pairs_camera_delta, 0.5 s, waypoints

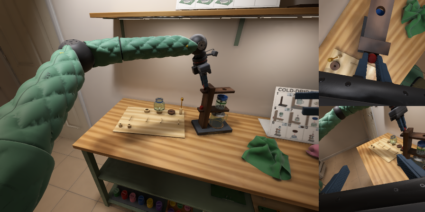R 407 -10 390, -80 -3 60, 56 -37 74, 110. L 243 -118 743, 34 78 52, 12 51 -85, 19. Camera 595, -1 -86 -52

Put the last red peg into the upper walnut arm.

R: position x=+0 y=+0 z=+0 rotation rx=+0.0 ry=+0.1 rz=-0.1 | L: position x=-2 y=+0 z=+0 grip=-19
